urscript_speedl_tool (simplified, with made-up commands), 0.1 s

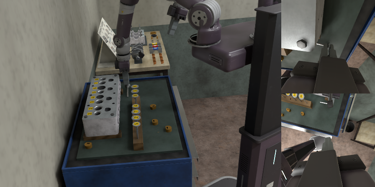R 111 463 1430, -36 92 -18, -45 0 89, 0. L -126 682 1371, -1 100 0, -3 0 100, 9. Base. Camera 736, -4 48 87, 100 8 0

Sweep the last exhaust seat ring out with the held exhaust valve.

right: speedl(in_tool([0.000, 0.000, 0.000, 0.00, 0.00, 0.00]), a=5)
right: rq_move(255)
left: speedl(in_tool([0.000, -0.004, 0.028, 0.00, 0.00, 0.00]), a=5)
left: rq_move(230)
set_base([0.000, 0.000, 0.00])
